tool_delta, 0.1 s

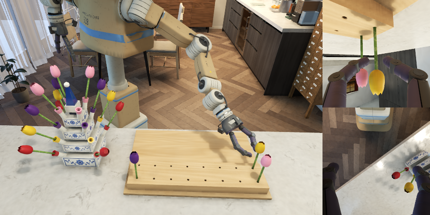R -440 373 963, 0 100 0, 73 0 -69, 126, tips 0 -74 146, 0 74 147. L 331 591 567, 53 50 -68, 79 0 61, 23, tips 0 20 146, 0 -20 147. Base. Camera 714, 0 57 82, 100 0 0

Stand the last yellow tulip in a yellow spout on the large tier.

R500500500500500500500 L500499518500500500501t500500500i500500500 B500500500
